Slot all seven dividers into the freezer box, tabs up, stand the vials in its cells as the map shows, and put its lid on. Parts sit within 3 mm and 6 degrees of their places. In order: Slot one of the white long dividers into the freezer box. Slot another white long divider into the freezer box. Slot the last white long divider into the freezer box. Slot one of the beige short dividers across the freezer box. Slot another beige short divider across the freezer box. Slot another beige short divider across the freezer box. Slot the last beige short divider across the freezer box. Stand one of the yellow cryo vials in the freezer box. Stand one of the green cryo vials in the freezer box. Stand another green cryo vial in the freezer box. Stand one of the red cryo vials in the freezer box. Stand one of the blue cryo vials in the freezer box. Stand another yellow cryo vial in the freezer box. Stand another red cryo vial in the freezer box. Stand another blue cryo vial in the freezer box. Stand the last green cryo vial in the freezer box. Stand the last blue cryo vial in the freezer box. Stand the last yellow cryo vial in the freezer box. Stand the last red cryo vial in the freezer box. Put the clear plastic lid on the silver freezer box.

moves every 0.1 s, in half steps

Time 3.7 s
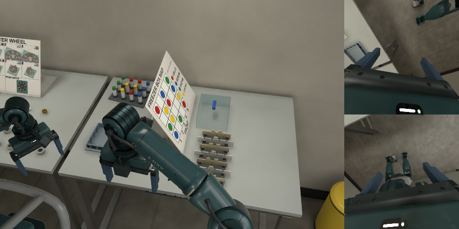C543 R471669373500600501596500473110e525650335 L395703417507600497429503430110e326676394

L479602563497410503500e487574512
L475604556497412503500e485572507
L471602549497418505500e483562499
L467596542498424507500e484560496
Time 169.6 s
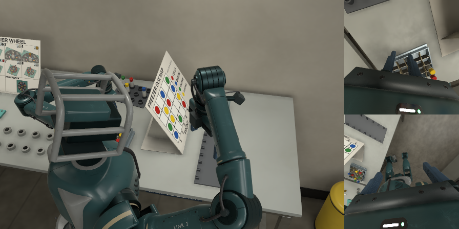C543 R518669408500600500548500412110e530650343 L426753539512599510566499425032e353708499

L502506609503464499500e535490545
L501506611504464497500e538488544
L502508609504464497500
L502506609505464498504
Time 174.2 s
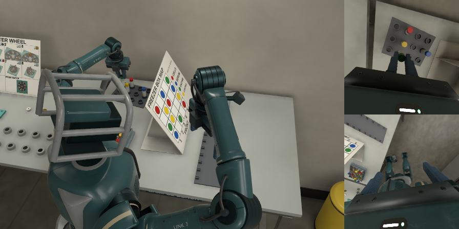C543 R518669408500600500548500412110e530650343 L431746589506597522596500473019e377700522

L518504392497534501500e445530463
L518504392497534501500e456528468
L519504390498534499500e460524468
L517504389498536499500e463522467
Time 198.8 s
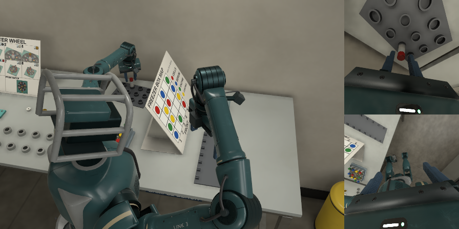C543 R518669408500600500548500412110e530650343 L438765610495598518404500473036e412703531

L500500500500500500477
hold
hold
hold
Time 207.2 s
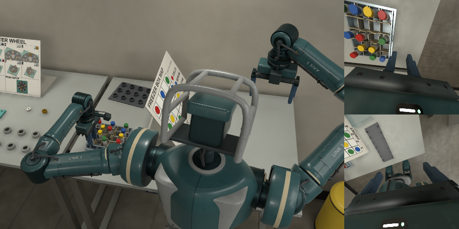C543 R575669456500600500595500468110e627650415 L412750484500600500471500404027e390701413

B509488518
B506492512
B503496506
hold
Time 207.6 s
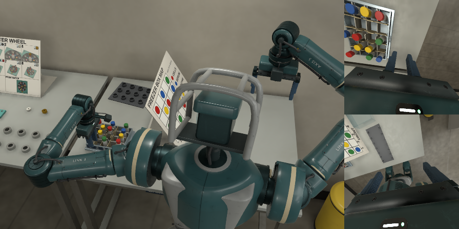C543 R576669459500600500596500471110e630650421 L412750482500600500474500403027e393701409

hold
hold
hold
L513484506501496496504
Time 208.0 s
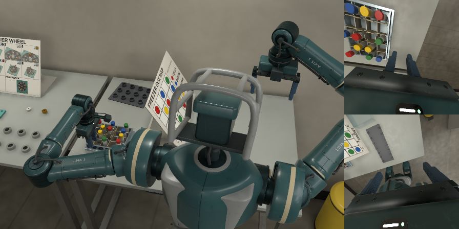C543 R576669459500600501596500471110e630650421 L413750482500600500474500403027e393701409

L530464513501490489500
L547442522501484483500
L560426529501478479500
L568416533503476476500
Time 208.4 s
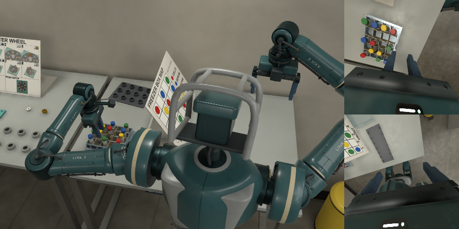C543 R576669459500600501596500471110e630650421 L423736487513599502488504401031e393701415

L571410536505474475504e500502557
L571410536505474475500
L571412538506472475500
L574416541507472477500
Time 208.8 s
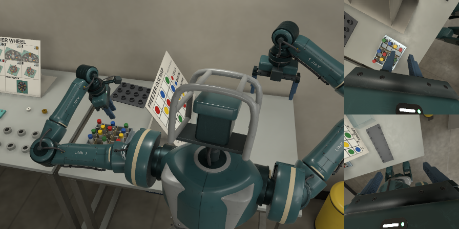C543 R576669459500600501596500471110e630650421 L438718495529595511509508401035e393700427

L579422541506472479503
L584430544502472480500
L590436548503472482500
L593446552501474485500
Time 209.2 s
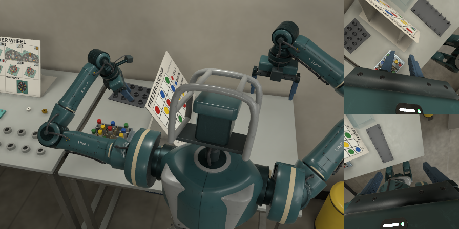C543 R576669459500600501596500471110e630650421 L456703505539590520530508405038e396696442

L597454550500474487500e532472578
L599464552498474488500e538466578
L597472552497476490505
L597480552495478491500
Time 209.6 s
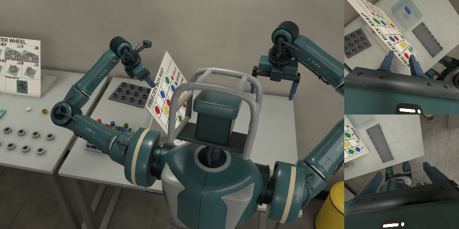C543 R576669459500600501596500471110e630649421 L477696515542588525546503411043e404689460

L594486549496480493497
L576494540496484495500
L563498532496488495500
L561502531494488496500
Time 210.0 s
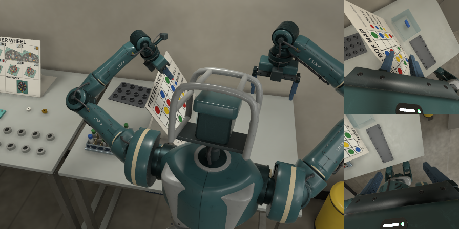C543 R576669459500600501596500471110e630649421 L493694523542587526556497417040e415685473

L569504536492486496500e549480541
L582512545492482496500
L592516550491478499500
L596528549490476501500
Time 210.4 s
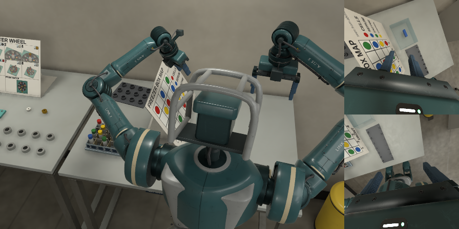C543 R576669459500600501596500471110e630650421 L511697533540588525567491426040e428681483

L594538549490474503500
L587554547489470506500
L579568543486468509500
L569580536485468511500
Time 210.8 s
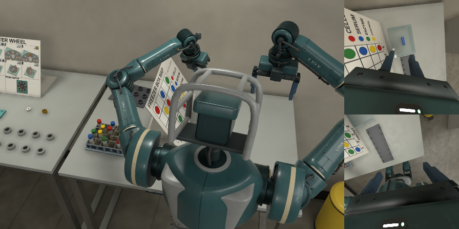C543 R576669459500600501596500471110e630650421 L529709542530592524581488443040e447680492

L556590530483470514500
L544598524483470518500
L536606520479472520500
L532608515479472520500
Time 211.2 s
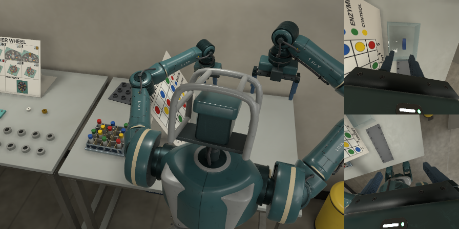C543 R576669459500600501596500471110e630650421 L538731547514598514593492463040e467685496

L530604513479474520500
L527590512480476517500
L524576509483480512500
L516554505490488508500
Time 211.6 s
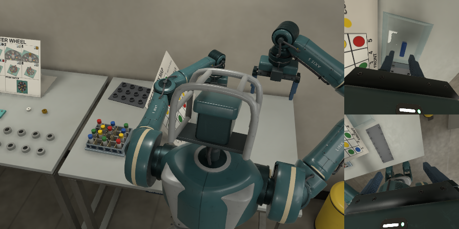C543 R576669459500600501596500471110e630650421 L544749549501600502598499479040e488693495

L509534503493494504500
L503514503
L501504502500498500500
hold
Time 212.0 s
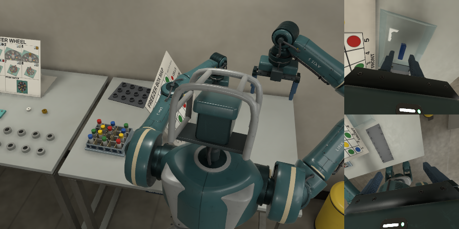C543 R576669459500600501596500471110e630650421 L545752550500600500598500481040e495696493

L500498500
hold
hold
hold
L500512500500502500500
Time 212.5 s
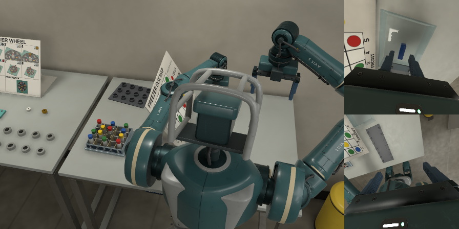C543 R576669459500600501596500471110e630650421 L545752550500600500598500481040e494696493

L502526499
L501536497
L502536499
L500528500
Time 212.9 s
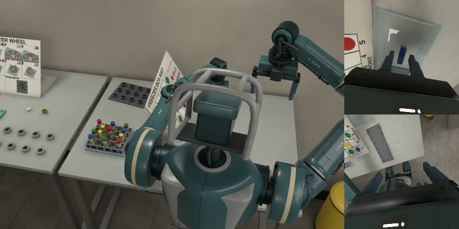C543 R576669459500600501596500471110e630650421 L545759549500600500598500481040e495699493

L500518500
hold
hold
hold
L500500500502502499467
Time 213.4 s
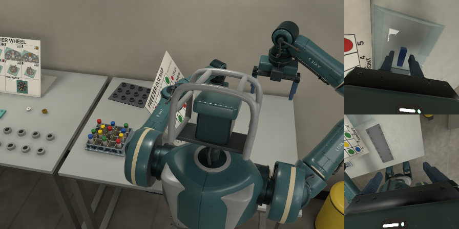C543 R576669459500600501596500471110e630650421 L545760549500600500598500481040e495700493

hold
L500500500500500500500
hold
hold
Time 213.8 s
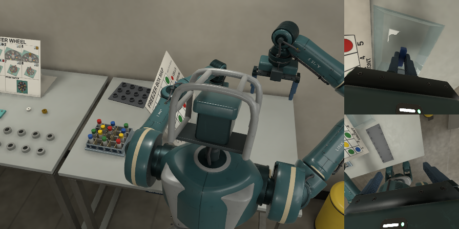C543 R576669459500600501596500471110e630650421 L545760549500600501598500480016e494700494

hold
L500490500
L500470500
L497442503502502499500
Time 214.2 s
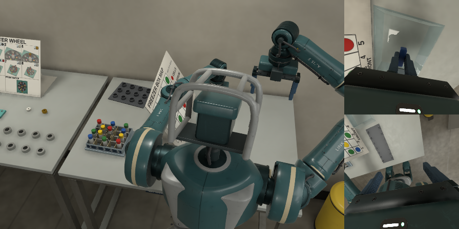C543 R576669459500600500596500471110e630650421 L545758549500600500598500480016e494699494

L492414507506506498500
L482398514510510497500
L473394521516516497500
L467398528520520496500
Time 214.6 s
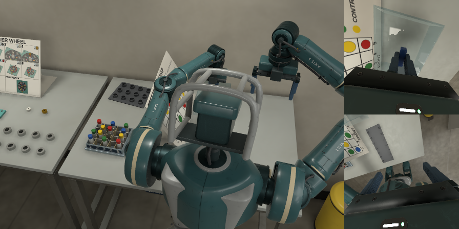C543 R576669459500600501596500471110e630650421 L542739552502600508596500473016e487689495

L466396530522522495500
L465396528521522493500
L467396528521522493500
L465396528520522491500
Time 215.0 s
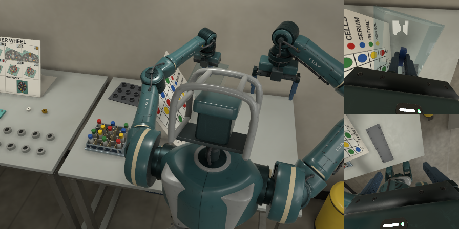C543 R576669459500600501596500471110e630650421 L534717559509597522591502457016e477679495

L461398528520522491500
L454402521518522492500
L444406516518524492500
L434412511517524494500
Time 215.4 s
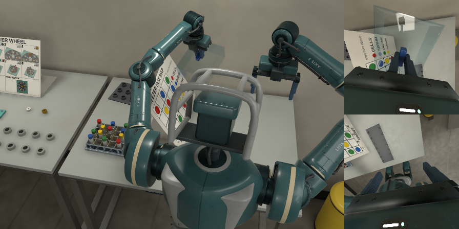C543 R576669459500600500596500471110e630650421 L525696564519592533582503443016e467672493

L424422506515524495500
L417432498514524498500
L408444490512522498500
L402452484511522501500
